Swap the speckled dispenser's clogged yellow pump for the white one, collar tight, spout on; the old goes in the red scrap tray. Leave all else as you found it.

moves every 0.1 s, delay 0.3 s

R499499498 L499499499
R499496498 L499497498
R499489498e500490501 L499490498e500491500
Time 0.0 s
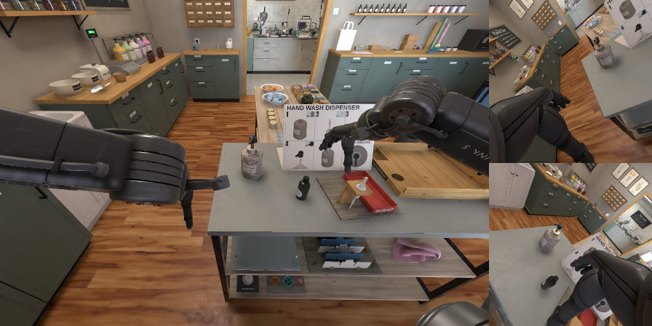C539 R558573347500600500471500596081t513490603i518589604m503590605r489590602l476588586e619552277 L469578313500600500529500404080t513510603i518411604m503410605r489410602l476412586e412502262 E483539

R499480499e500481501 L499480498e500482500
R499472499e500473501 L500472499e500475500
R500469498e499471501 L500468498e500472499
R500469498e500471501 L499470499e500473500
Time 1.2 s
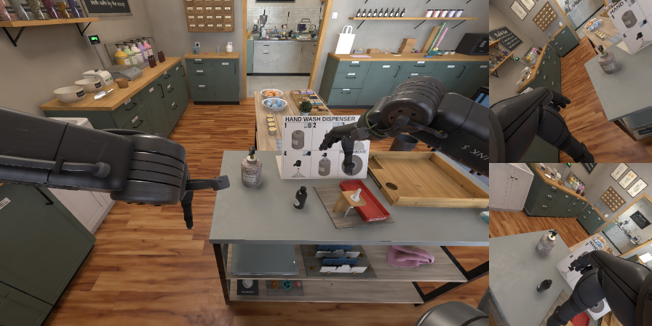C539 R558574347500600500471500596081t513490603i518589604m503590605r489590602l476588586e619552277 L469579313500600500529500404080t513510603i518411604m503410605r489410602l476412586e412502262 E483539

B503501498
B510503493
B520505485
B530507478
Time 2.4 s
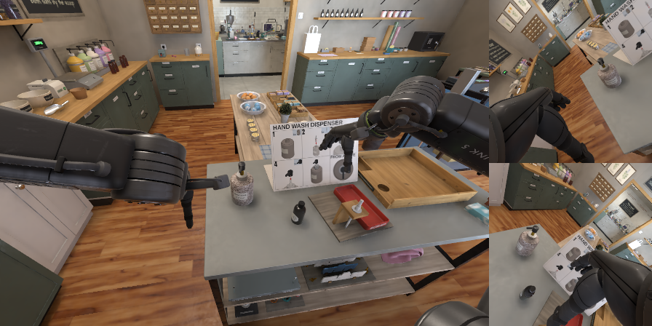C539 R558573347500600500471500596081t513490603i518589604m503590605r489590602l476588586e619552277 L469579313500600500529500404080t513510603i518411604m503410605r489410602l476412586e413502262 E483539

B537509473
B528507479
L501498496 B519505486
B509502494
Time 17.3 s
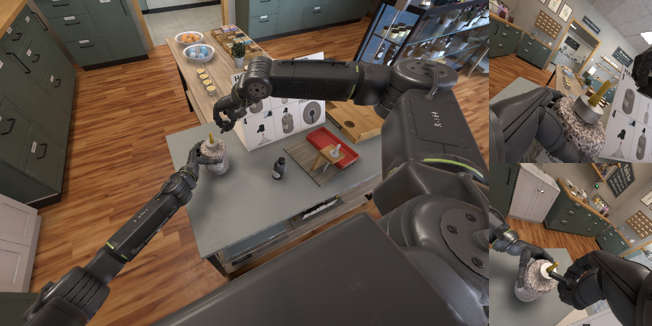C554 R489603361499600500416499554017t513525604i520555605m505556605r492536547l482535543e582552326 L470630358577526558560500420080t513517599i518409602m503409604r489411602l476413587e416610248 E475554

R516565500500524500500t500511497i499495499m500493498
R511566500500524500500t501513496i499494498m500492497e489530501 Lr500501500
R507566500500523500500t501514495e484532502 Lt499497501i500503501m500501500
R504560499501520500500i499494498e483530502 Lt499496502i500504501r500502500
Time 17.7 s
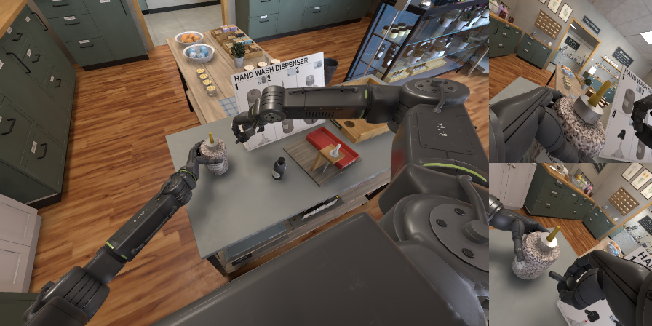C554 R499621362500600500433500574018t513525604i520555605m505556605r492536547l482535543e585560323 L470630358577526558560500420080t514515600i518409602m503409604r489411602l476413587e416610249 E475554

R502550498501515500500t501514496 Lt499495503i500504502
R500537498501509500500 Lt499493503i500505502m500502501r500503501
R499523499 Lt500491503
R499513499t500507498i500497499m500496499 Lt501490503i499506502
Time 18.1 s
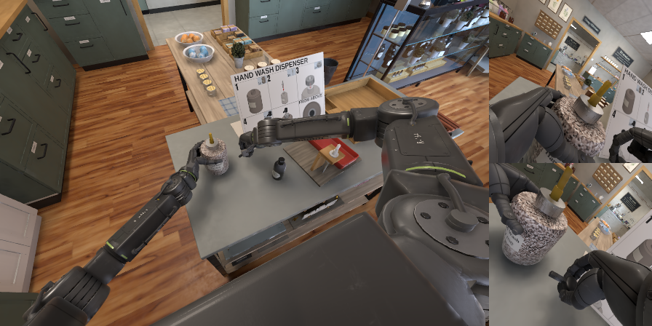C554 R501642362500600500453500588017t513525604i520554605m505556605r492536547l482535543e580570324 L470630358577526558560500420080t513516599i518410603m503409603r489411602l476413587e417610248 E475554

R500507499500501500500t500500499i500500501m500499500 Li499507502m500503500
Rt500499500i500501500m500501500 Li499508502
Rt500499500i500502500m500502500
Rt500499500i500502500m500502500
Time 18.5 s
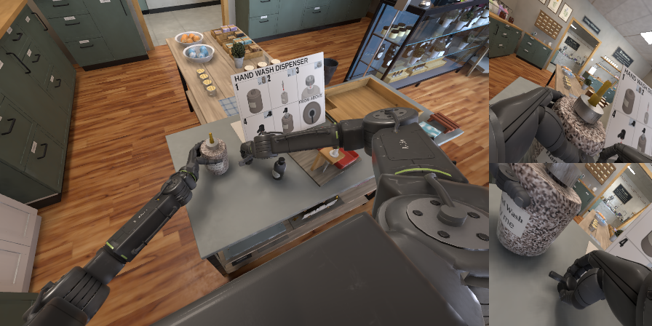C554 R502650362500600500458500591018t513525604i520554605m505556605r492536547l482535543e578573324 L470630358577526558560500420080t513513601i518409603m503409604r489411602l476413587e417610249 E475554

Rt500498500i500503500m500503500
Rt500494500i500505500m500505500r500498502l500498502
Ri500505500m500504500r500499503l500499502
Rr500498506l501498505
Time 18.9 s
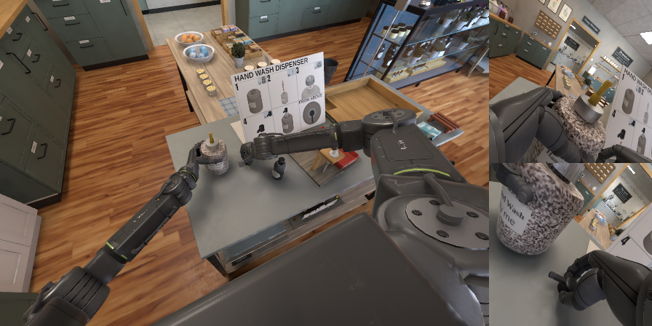C554 R502650362500600500458500591022t512523604i520557605m505558605r492536547l482535543e578573323 L470630358577526558560500420080t513513602i517409603m503409604r489411602l476413587e417610248 E475554

Rt500497500r500500504l500500503 Lt499494501m500503501r500504501
R500498500t500498501i500501500r500500502l500500502
R500493500r500500502l500500501
R500485499500502500500l500500501
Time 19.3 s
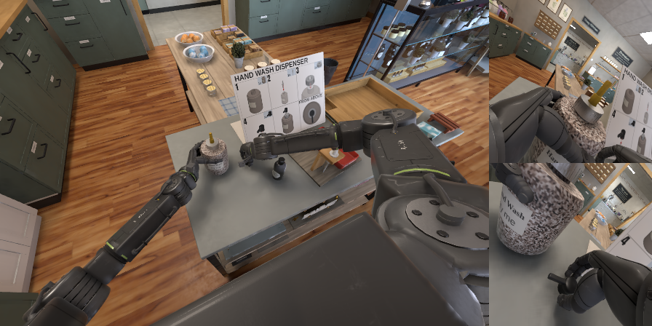C554 R502650362500600500458500591032t512518604i520562605m505562605r492534551l482533546e578573323 L470630358577526558560500420080t513513602i517410603m503410604r489411602l476413587e417610248 E475554

R499471499500506500500
R499458499500510500500r500500502l500500501
R497447499500516500500
R496441498500520500500e495480508
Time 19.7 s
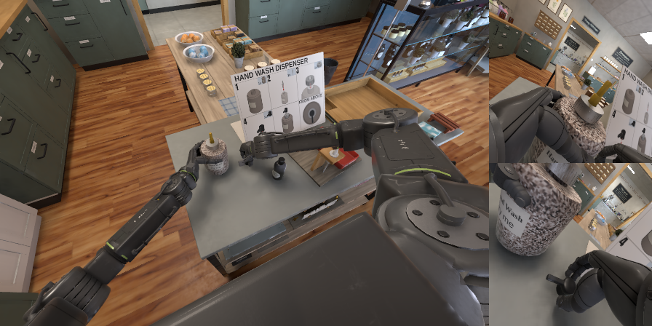C554 R502646362500600500460500592034t512516605i520562605m505562605r492534554l482534548e579572323 L470630358577526558560500420080t513513601i517410603m503410604r489412602l476413587e417610248 E475554

R493438498500523500500l501500501e489478511 Lt500495501i500508502
R489438498500524499500t500498500i500502500m500503500e480470516
R482439496499524499500t500492500i500508500m500508500e469450521
R477441495499524499500t500491500i500509500m500509500l500499501e454424522 Le502498501
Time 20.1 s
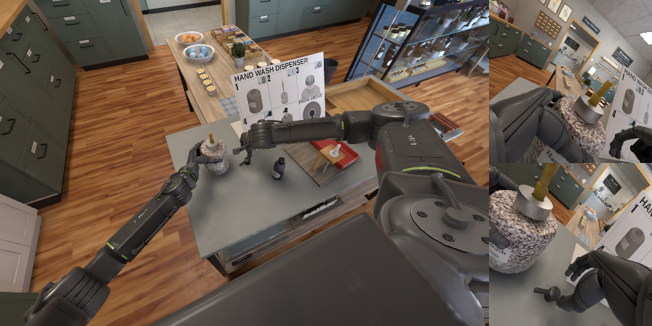C554 R501631362499600500476500597034t512516605i520562605m505562605r492534555l482533549e579566325 L470630358577526558560500420080t513513601i517410603m503410604r489412602l476413587e417610248 E475554

R472445495500524499500e441410518
R469451496501525499500e434411509
R463461497501526499500e426424500
R457473496501526499500e419440493
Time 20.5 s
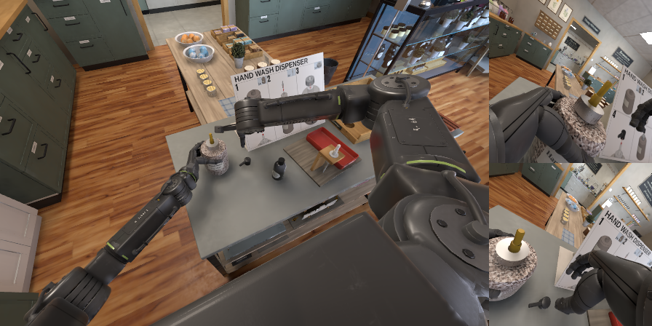C554 R494613361499600499501501600049t512509605i520570605m505570605r492534556l482533550e567548332 L470631358577526558560500420080t513514601i518411603m503410604r489412603l476413587e417611248 E475554

R454485495500525499500e418459489
R455494494500524499500e423474486
R465500495501520500500e440488488
R477503496501515500500e458496491
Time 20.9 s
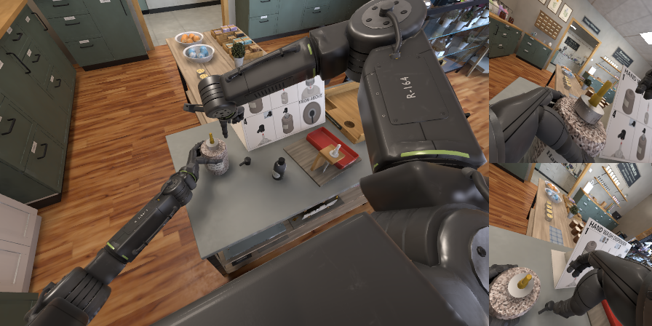C554 R483601360499600500529501596052t512507605i520572605m505572605r492534556l482532550e543526331 L470630358577526558560500420080t513514601i518411603m503410604r489412603l476413587e417610248 E475554

R488503498e476499494
hold
hold
hold
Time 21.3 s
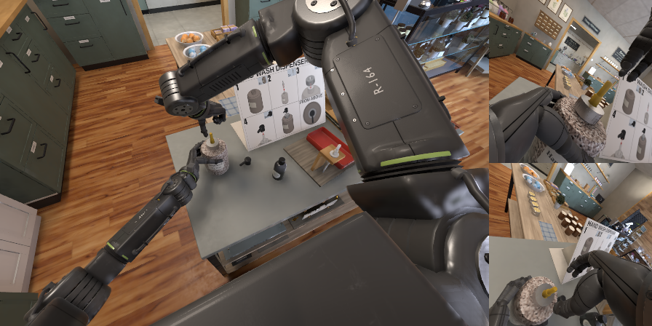C554 R472601358500600500549500587053t512507605i520572605m505572605r492534556l482532550e527523328 L470630358577526558560500420080t513514601i518411603m503410604r489412603l476413587e418610248 E475554

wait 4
R502500500
hold
hold
hold
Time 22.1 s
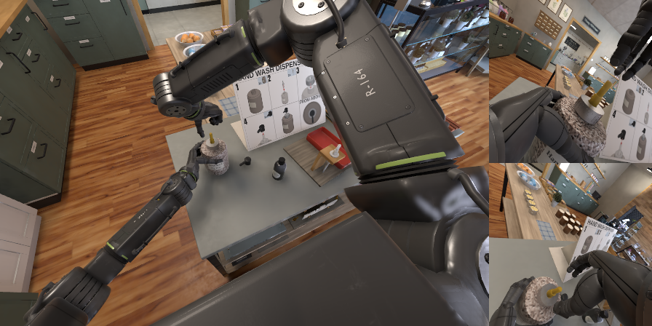C554 R471602358500600500550500587053t512507605i520572605m505572605r492534556l482532550e526522328 L470630358577526558560500420080t513514601i518411603m503410604r489412603l476413587e417610248 E475554

hold
R500505499500503500500
R500512499500506500500t501509499i500495500m500495499r500500499l500500499 Lt501495501i499508502
R500524499500512500500t500501500i500498500m500498500r500499500l500501500e485516501
R501534499500516500500t501506500i500496500m500496500e478521500
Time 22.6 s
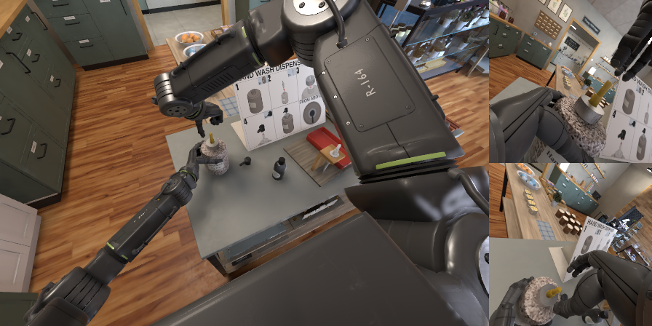C554 R471602358500600500550500586053t512507605i520572605m505572605r492534556l482532550e526523328 L470630358577526558560500420080t513514601i518411603m503410604r489412603l476413587e417610248 E475554

R501537499500519500500t500498500i500501500m500500501e474522498
R501535499500520500500t500502500i500497500m500498500e474523497
R500527499500517500500t500504500i500495500m500495500e479520497
R500518499500513500500l500499500e484514497
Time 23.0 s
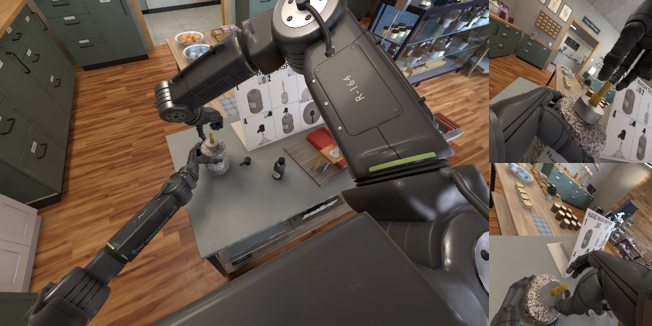C554 R471610358500600500561500579045t513511605i520568605m505568605r492533556l482533550e520528328 L470630358577526558560500420080t513514601i517411603m503410604r489412603l476413587e417610248 E475554

R501510499501508500500t500504500i500495500m500495500
R501505498t500500499i500499500m501500500
Rt501514497i499494499m500494498r500501499l501500499
Rt502528492i499487497m500487496r500500498l501500498
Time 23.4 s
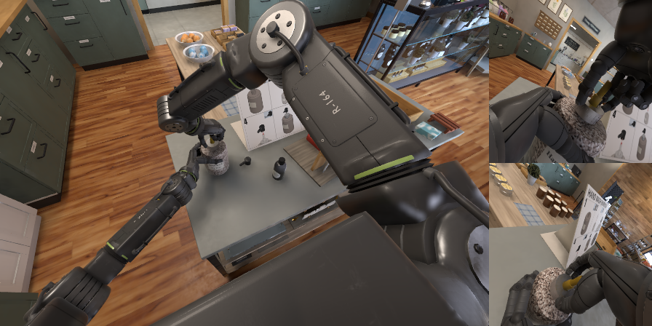C554 R471618358500600500575500567039t513513605i520565605m505565605r492533556l482533550e515533327 L470630358577526558560500420080t513514601i517411603m503410604r489412603l476413587e417610248 E475554

Rt504537487i498481495m499482494r500500497
R501500500500499500500l501500498
R501500500499494500500i498480495m500482494r500500498l501500498
R501500500499488500500m500482494r500500498l501500498
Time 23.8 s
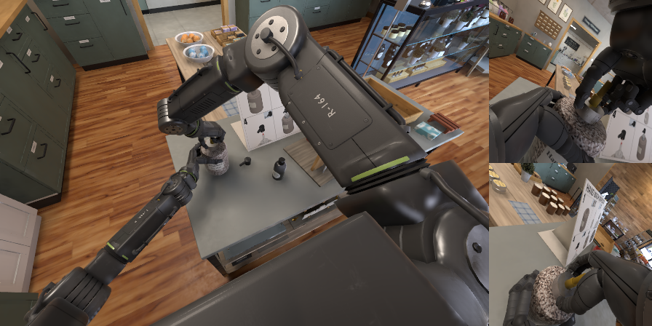C554 R471620358500600500576500565036t512516604i520564605m505564605r492534554l482533549e514534327 L470630358577526558560500420080t513514601i517411603m503410604r489412603l476413587e417610248 E475554

R501500499500483500500r500500498l500500498
R500500499500478500500
R500500499500474500500t504534488i497483496m500484495r500500498l500500498
R500500499500471500500t504532489m500485495r500500498
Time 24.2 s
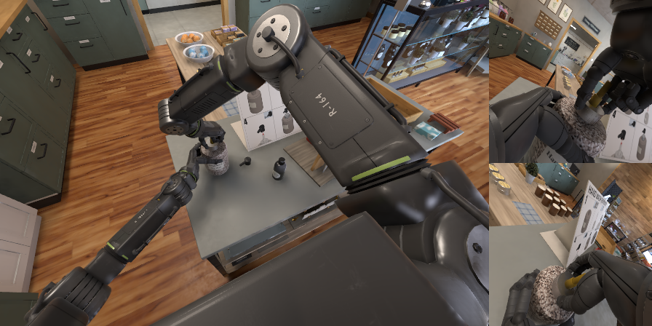C554 R471619358500600500571500571035t512516604i521563605m505562605r492533552l483533547e516532327 L470630358577526558560500420080t513514601i517411603m503410604r489412603l476413587e417610248 E475554

R500500499500478500500t504531490i498484496m500486495r500500498l500501498
R500500499500487500500t504530490r500501498
hold
Rm500486496l500501499
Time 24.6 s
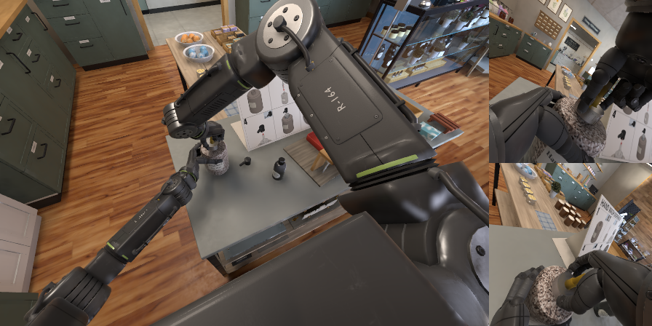C554 R471619358500600500548500588035t513516604i520563605m505563605r492533549l482533545e520530328 L470630358577526558560500420080t513514601i517411603m503410604r489412603l476413587e417610248 E475554

Rt503529491r499501499
Ri498484497
R500500499500493500500l500501500e510507505
R500500500500480500500
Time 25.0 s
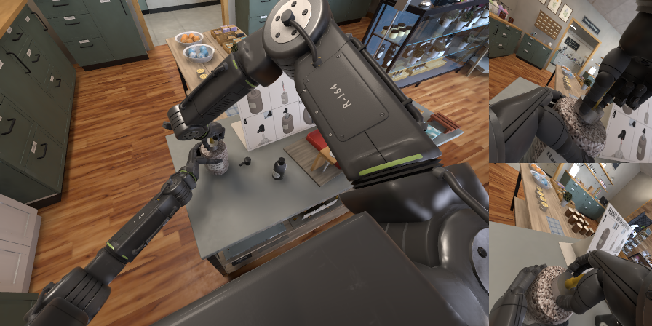C554 R471619358500600500542500591035t513516604i520563605m505563605r492534548l482534543e521529328 L470630358577526558560500420080t513514601i517411603m503410604r489412603l476413587e417610248 E475554

R500500500500464501500e538509512
R500500499500448501500t503527492i498485497m500487496r500501500e557520516
R500500499500438501500e572531516
R500500499500432501500t503526493i498486497e574533511
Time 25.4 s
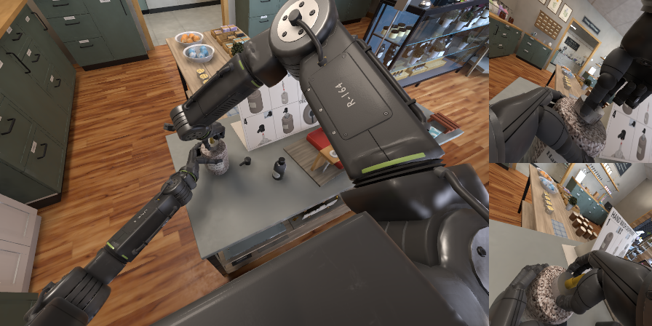C554 R471619359500600500518500598035t513516604i520563606m505563605r491535547l482535543e526530330 L470630358577526558560500420080t513514601i517411603m503410604r489412603l476413587e417610248 E475554

R500500499500430501500r500501499e565524504
R501501498500428500500e549517500
R501501498501432501500
R501500498501441502500t503527492i499485496e514497498
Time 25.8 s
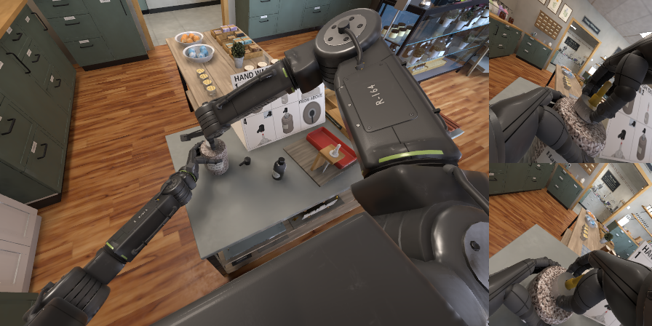C554 R471619358501600499456502590035t513515604i519563606m504563605r491536547l482535543e548538334 L470630358577526558560500420080t513514601i517411603m503410604r489412603l476413587e416610248 E475554

R500500499501450502500t503529491i499483496m500485495e509504499
R499500500501454502500t504532489i499481495m500483494
R499500500500452501500t504534488i499480495m500482494
R500500499499447501500
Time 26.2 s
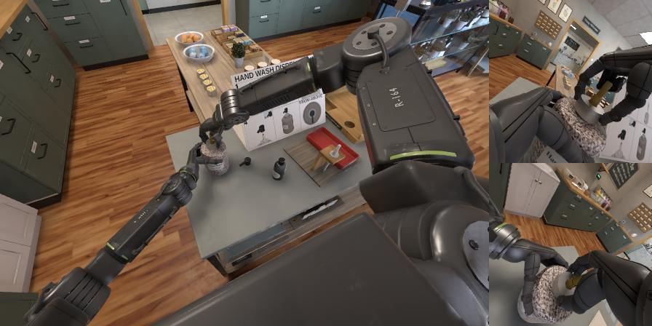C554 R472619358502600500409502541035t512516604i519564605m504564605r491536547l482535543e556538333 L470630358577526558560500420080t513514601i517411603m503411604r489413603l476413587e417610248 E475554

R500500499498441502500
R500500498498435502500t502533488i498482495m501485495e468538503
R500500498498437502500t501532489i498482496
R500500497498444502500t501531490
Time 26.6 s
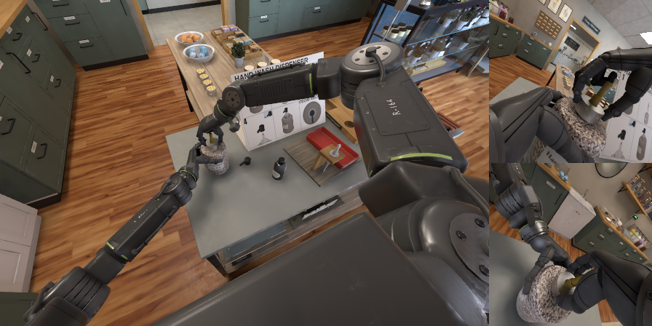C554 R471619359503600501401503486034t514516605i520564605m504562605r491536547l482535543e557551334 L470630358577526558560500420080t513514601i517411603m503411604r489413603l476413587e417610248 E475554

R500500497498460502500
R501500497499477501500t501530490i498483496m500486495
R501500498499489500500t501529491i498484496m500487496
R501500498t502528491i498485496
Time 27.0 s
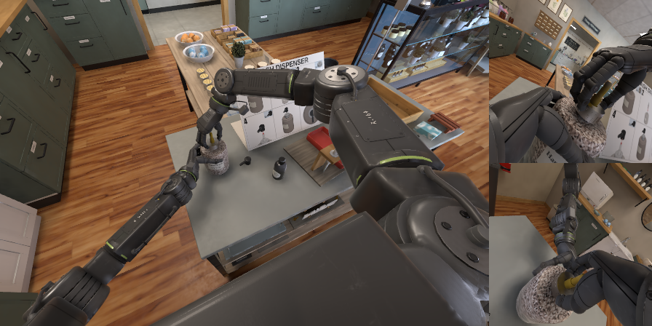C554 R471618359500600501428500431035t514516605i520563605m505563605r491536547l482535543e545558335 L470630358577526558560500420080t513514601i517411603m503411604r489413603l476413587e417610248 E475554

Rt502527492
Ri498486497
Rt502519496i499491498m500492498
R501500498500502500500t500505500i500498500m500498500
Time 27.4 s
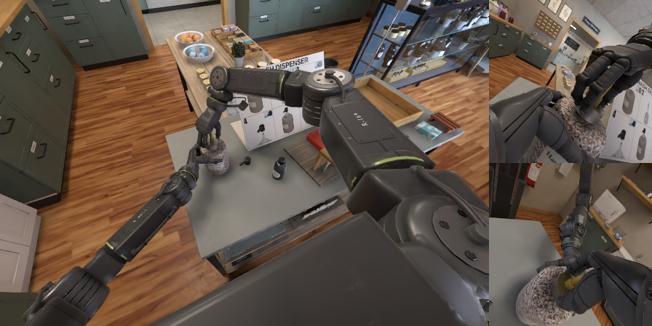C554 R471618358500600500435500424035t512515604i520563605m505563605r491536547l482535543e542558334 L470630358577526558560500420080t513514601i517411603m503411604r489413603l476413587e417610248 E475554

R501500498500503500500t500499500i500501500m500501500
Rt500499500i500502500m500502500
R501500499500505500500t501499500i500502500m500502500
R500499499500516500500t501498500i500502500m500502500e512495501
R500499499500531500500t501494500i500506500m500506500r500500501l500500501
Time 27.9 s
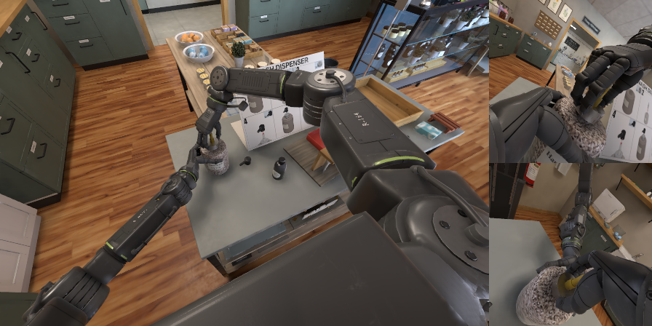C554 R471618358500600500433500426039t512513605i520565605m505564605r491536547l482535543e543558334 L470630358577526558560500420080t513514601i517411603m503411604r489413603l476413587e417610248 E475554

R500499499500548500500i500504500m500505500r500497503l500500503
R501499499500558501500t500498500i500502500m500502500r500498505l500499503e541478498
R501499499501561501500r500499503l501498505
R500498498500559502500r500500502l501498503
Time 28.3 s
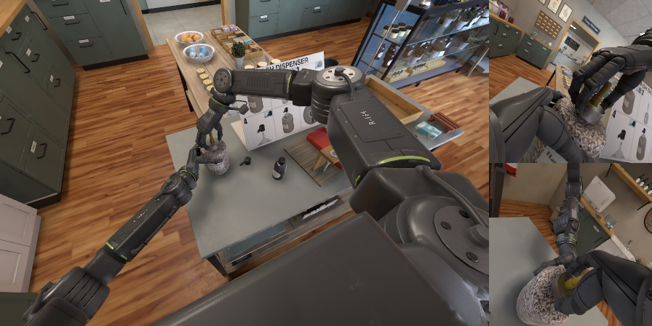C554 R471619358501600500415501448048t513508605i520569605m505569605r492535548l482535544e550556334 L470630358577526558560500420080t513514601i517411603m503411604r489413603l476413587e417610248 E475554

R499498497500554503500t500501500r500501503
R500498497500548503500l500500501e493460498
R500498496500544502500r500501503l500500502e496483499
R500499496499546502500r500500502e501503500
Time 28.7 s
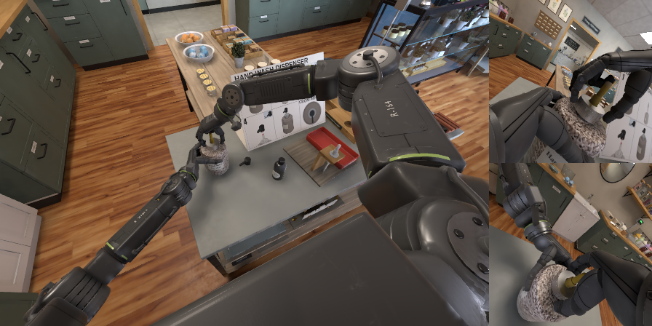C554 R471620359502600501402502518048t513509605i520569605m505569605r492534553l482533548e557545334 L470630358577526558560500420080t513514601i517411603m503411604r489413603l476413587e417610248 E475554

R499499499500555502500
R499498501502563502500r500499501
R498497502503569502500e469516505
R498497501503571501500e455504504 Le502499501
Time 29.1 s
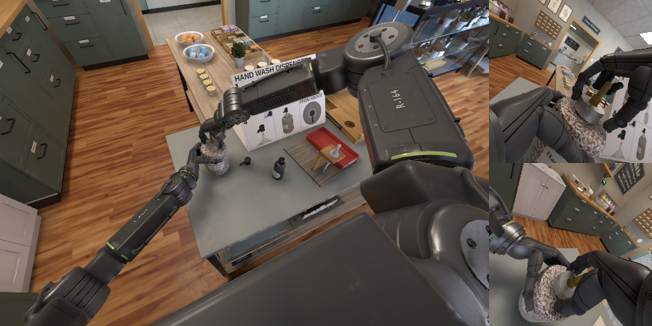C554 R472620358502600498425503566048t513509605i520569605m505569605r492534555l482533550e557541334 L470630358577526558560500420080t513514601i517411603m503411604r489413603l476413587e417610248 E475554

R499498500502572500500e439488500
R500499499501572500500e428477494 Lt502494502m499503501
R500498499501572499500e421469486
R500497500502568498500e425473481
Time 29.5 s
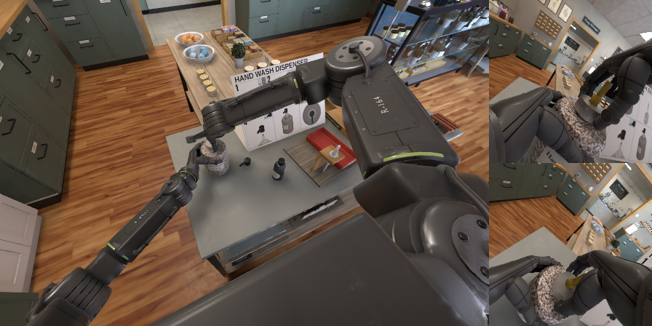C554 R471620358499600498492502600048t513509605i520569605m505569605r492534556l482533550e545544335 L470631358577526558560500420080t513514601i517411603m503411604r489413603l476413587e417610248 E475554

R500496500502560498500e435480479
R500496499501548499500t500504500i500495500m500496500e449488481
R500496499501532499500t500509500m500495500e466494486
R500498499500518499500t500510500i500495500m500495500e479498491
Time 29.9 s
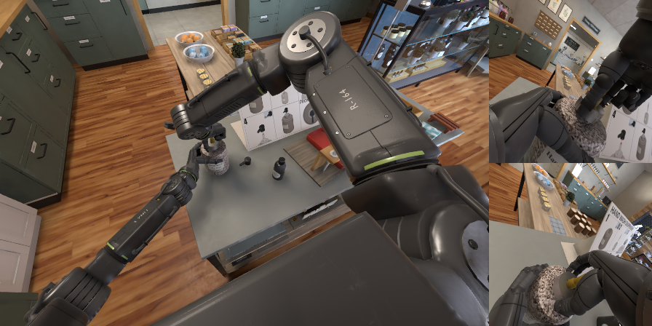C554 R472620359499600499554501584048t513509605i520569605m505569605r492534556l482533550e523535330 L470630358577526558560500420080t513514601i517411603m502411605r489413603l476413587e418610248 E475554

Rt500499500i500495500m500495500
R501499499500503500500i500495500m500499500
Rt501511498i499495499m500495499r500500499l500500499
R501499499500495500500t502527493i498489497m500489496r500500498l500500498
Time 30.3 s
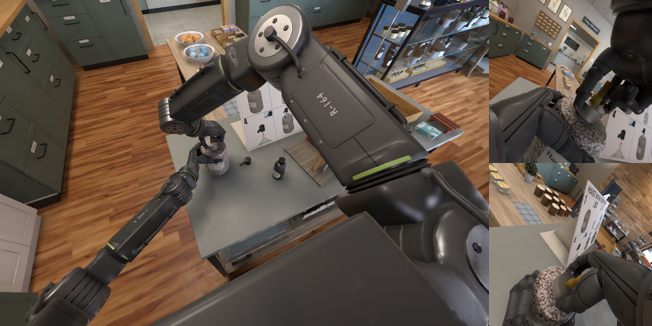C554 R471619359500600500576500565038t512513605i521564605m505565605r492534556l482533550e515533327 L470630358577526558560500420080t513514601i517411603m502411605r489413603l476413587e418610248 E475554

R501499499500483500500t504538486i498483495m499483493r500500497l501500498
R501499499500467500500i498482495m499482493l501500498
R501499499500451500500t503536487i498481495m500482494r500500498l501500498e532489509
R501499499500439500500r500500498e547493513
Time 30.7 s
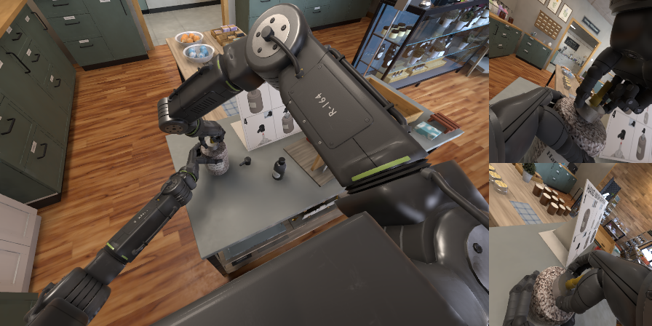C554 R472619359500600500572500569035t513515604i520562605m505563605r492534554l482533549e515533327 L470630358577526558560500420080t513514601i517411603m502411605r489413603l476413587e418610248 E475554

R501499499499431500500t502535487r500500498l500500498e564508518
R501499498500428500500t501533488i498483496m499484495r500500498l500500498e578525519
R501499499500427501500t501530490i498485496m499486495r500500498e582536515 Lt500494501m501503500
R502499500501428501500t501527492i498486497m500487496r500500498l500501498
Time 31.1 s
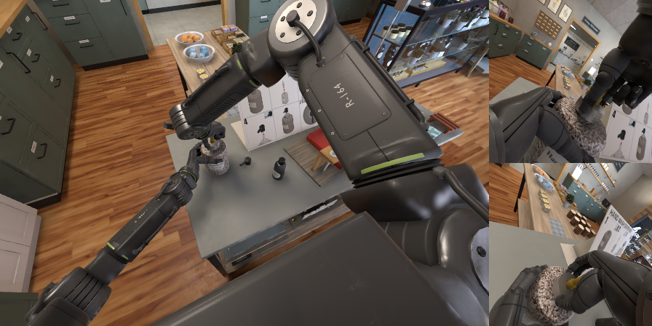C554 R471619359500600499521501598034t514515605i521562605m506563605r492534551l483533547e528530331 L470630358577526558560501420080t513514601i517411603m502411605r489413603l476413587e418611248 E475554

R502499500501429501500t501525493i498487497r500501498e559521501
R502499499501432501500t501524493i498488497m500488496e543514498
R502499499500439502500r500501499l500501499
R502499500500446502500i498487497r500501499
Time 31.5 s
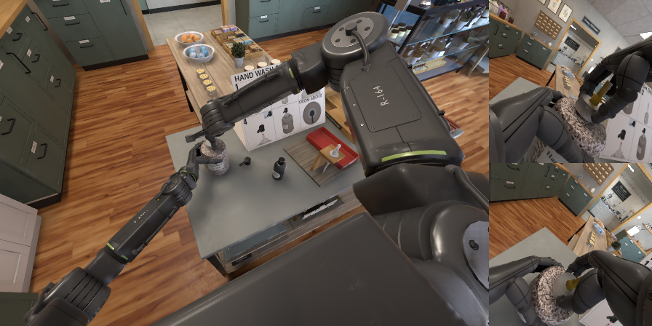C554 R471619358502600499444502583035t513515605i521562605m505563605r492534549l482534544e550538334 L470630358577526558560500420080t513514601i517411603m503411604r489413603l476413587e417610248 E475554

R501499502501452502500t501529491i498483496m500483495l500501499
R500499502501452502500t502533488i498480495m500480494
R500499502500449502500t502534487r499501499
R500499501499443502500e491543502
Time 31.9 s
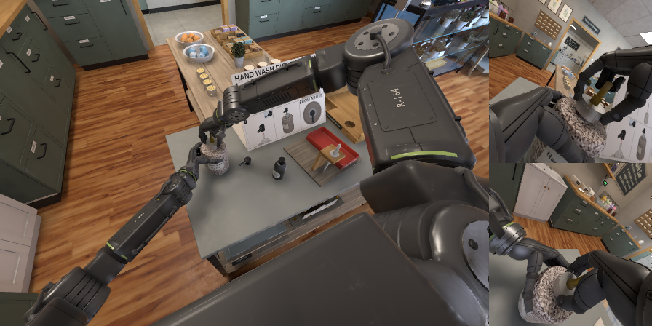C554 R472619358502600499406502533035t513516604i520563605m505564605r492535548l482535543e557540334 L470630358577526558560500420080t513514601i517411603m503411604r489413603l476413587e417610248 E475554

R501499500499436502500t501534488m500483494
R500499499499435502500t500532489i498482496
R500499499498441502500t500530490i498483496m500484495
R499499498498454502500t499529490i497484496m499485495
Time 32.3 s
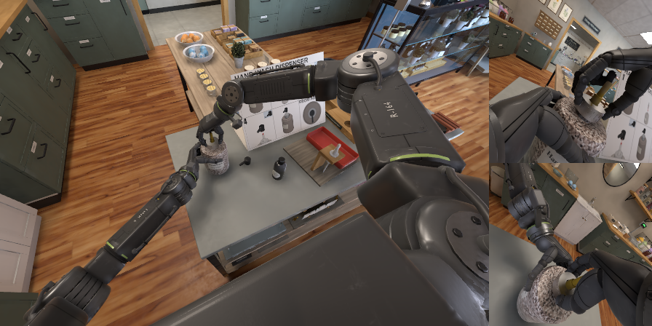C554 R471619359502600501403503474034t514516604i521563605m505563605r491536547l482535543e555552334 L470630359577526558560500420080t513514601i517411603m503411604r489413603l476413587e417610248 E475554

R500499498499472501500t499527492i497486497m499486496
Rt499526493
Rt500525493m500487496
R499499499500498500500i498487497
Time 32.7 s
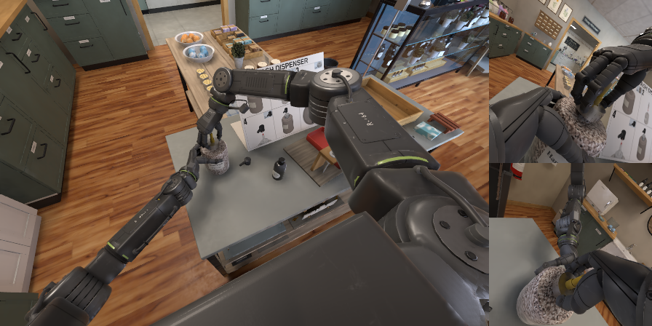C554 R472619359500600500432500426035t513516604i520562605m505563605r491536547l482535543e543559334 L470630358577526558560500420080t513514601i517411603m503411604r489413603l476413587e417610248 E475554

hold
hold
Rt501528492i498486497m500486496
Rt500523494i499488498m500489497
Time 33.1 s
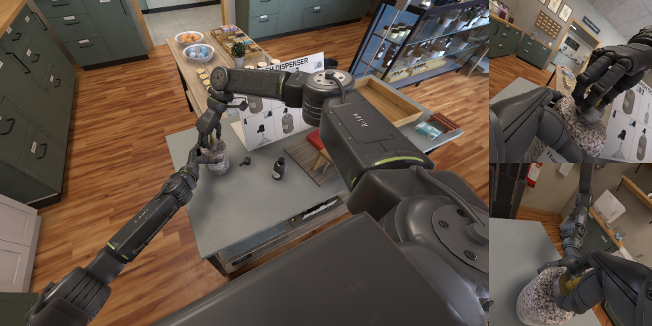C554 R471619359500600500434500424035t512515604i520562605m505563605r491536547l482535543e542559334 L470630358577526558560500420080t513513601i517411603m503411604r489412603l476413587e417610248 E475554

R500499499500501500500t500509499i500496499m500496499
R500499499500503500500t500499500i500501500m500501500
Rt500499500m500501500e500497500
R500499499500503500500t500499500i499502500m500502500
R500499499500513500500t500498500i499502500m500502500
R500499499500526500500t500494500i500505500m500505500r500500501l500500501
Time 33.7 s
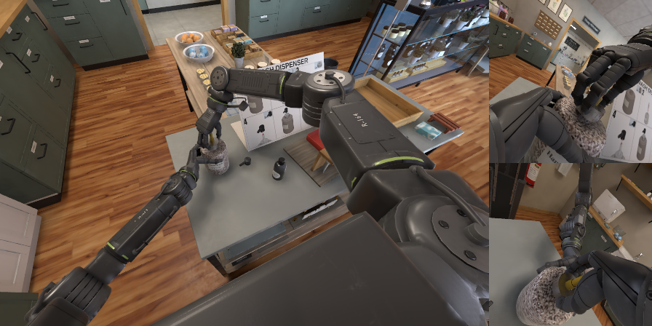C554 R472619359500600500433500426039t512513605i521564605m505565605r491536547l482535543e542559334 L470630358577526558560500420080t513513601i517411603m503410604r489412603l476413587e417610248 E475554

R500499498501543500500i500506500m500505500r500500503l500498502e537490500
R501499498501556500500t500497500i500504500m500502500r500499503l500499502
R501499498500561501500i500501500r500498505l501498504e536471498
R500498498500561502500t500501500r500499503l501499503
